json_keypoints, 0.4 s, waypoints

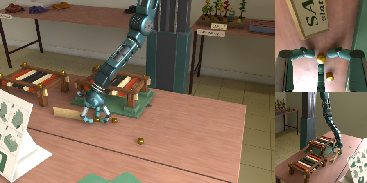R 424 -178 745, 0 0 -100, -80 60 0, 38, tips 0 -27 136, 24 14 136, -24 14 137. Base. Camera 1345 387 1466, -82 -32 -47, -36 93 0
{"arm": {"points": [423.5, -177.9, 864.9, 447.0, -195.2, 744.9, 400.5, -160.5, 744.8], "thumb": [0.0, -27.0, 135.9], "index": [23.9, 13.8, 136.5], "middle": [-23.5, 13.6, 136.5]}, "base": [0.0, 0.0, 0.000]}

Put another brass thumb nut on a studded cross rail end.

{"arm": {"points": [424.4, -177.4, 866.2, 441.2, -190.7, 746.1, 406.1, -164.5, 746.3], "thumb": [0.0, -20.7, 136.5], "index": [16.9, 9.8, 136.5], "middle": [-16.5, 9.6, 136.5]}, "base": [-0.2, 0.0, 0.000]}
